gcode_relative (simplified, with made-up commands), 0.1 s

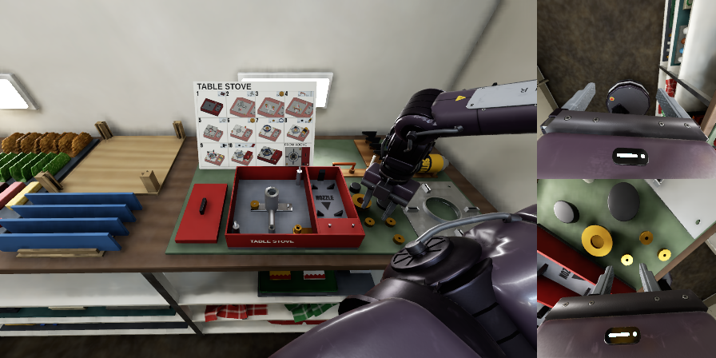R 251 -500 79, 0 0 -100, -99 -15 0, 46. L 354 447 163, 0 0 -100, 71 -71 0, 110. Base. Head -36 43. Camera 119 -49 538, 59 -43 -68, -59 -81 0

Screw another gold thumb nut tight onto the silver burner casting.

T1 G91 G1 X0.4 Y0.0 Z-1.1
